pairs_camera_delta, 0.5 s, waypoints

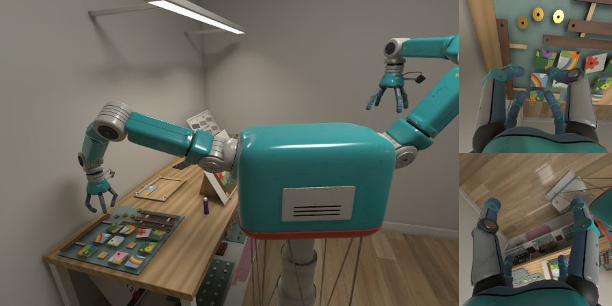R 627 -184 964, 4 94 35, -100 3 2, 126, tips 0 -73 123, 72 0 123, 0 72 123, -72 0 123. L -512 220 987, 5 94 34, 84 -22 50, 49, tips 0 31 123, 31 0 123, 0 -31 123, -31 0 123. Base. Camera 654, -4 -94 -35

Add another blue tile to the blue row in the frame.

R: position x=+0 y=+0 z=+0 index index_x=+0 index_y=+0 index_z=+0 ring ring_x=+0 ring_y=+0 ring_z=+0 | L: position x=+2 y=+63 z=-38 rotation rx=-1.7 ry=-34.8 rz=-12.5 grip=-1 thumb thumb_x=+0 thumb_y=-1 thumb_z=+0 index index_x=+0 index_y=+0 index_z=+0 middle middle_x=+0 middle_y=+0 middle_z=+0 ring ring_x=+0 ring_y=+0 ring_z=+0 | base forward=+0 left=+0 turn_left=+0.0
